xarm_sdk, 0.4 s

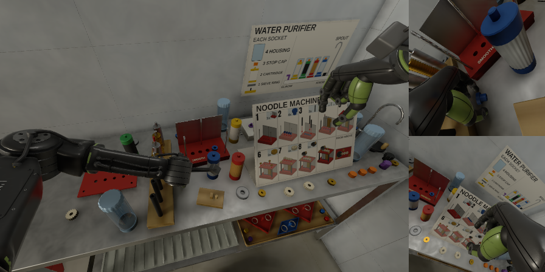R 421 -258 1178, 0 0 -100, 98 18 0, 18, tips 15 24 124, 15 71 125, 7 43 74, -10 40 66, -21 39 59. L 465 93 840, -1 8 -100, -99 -14 0, 22, tips 15 -21 124, 15 -73 125, 7 -43 74, -10 -40 66, -22 -39 59. Base. Head 2 44. Camera 105 2 1404, 72 3 -69, 4 -100 0
right.set_servo_cartesian([421.0, -258.5, 1177.5, -180.0, -0.2, 100.3])
right.set_gripper_position(162)
right.move_thumb(14.7, 23.6, 124.0)
right.move_index(15.1, 70.8, 125.1)
right.move_middle(6.6, 43.1, 74.2)
right.move_ring(-9.8, 40.2, 66.0)
right.move_little(-21.4, 38.6, 59.1)
left.set_servo_cartesian([465.4, 92.7, 839.8, -179.9, 4.5, -81.7])
left.set_gripper_position(193)
left.move_thumb(15.3, -21.1, 124.4)
left.move_index(15.0, -72.6, 125.2)
left.move_middle(6.7, -43.3, 73.8)
left.move_ring(-9.6, -40.0, 66.0)
left.move_little(-21.5, -39.5, 59.4)
base.move(0.0, 0.0, 0.0)
head.move(2.0, 43.5)

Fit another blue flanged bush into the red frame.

right.set_servo_cartesian([421.1, -258.5, 1177.9, -180.0, -0.1, 100.3])
right.set_gripper_position(161)
right.move_thumb(14.8, 23.9, 124.0)
right.move_index(15.0, 70.6, 125.0)
right.move_middle(6.6, 43.2, 74.5)
right.move_ring(-9.8, 40.4, 65.5)
right.move_little(-21.1, 38.6, 59.1)
left.set_servo_cartesian([465.2, 92.7, 840.1, -179.9, 4.5, -81.7])
left.set_gripper_position(62)
left.move_thumb(15.3, -29.3, 124.5)
left.move_index(15.6, -64.9, 125.3)
left.move_middle(6.6, -43.4, 73.5)
left.move_ring(-9.6, -40.0, 66.1)
left.move_little(-21.5, -39.6, 59.1)
base.move(0.0, -0.2, 0.0)
head.move(2.1, 43.5)
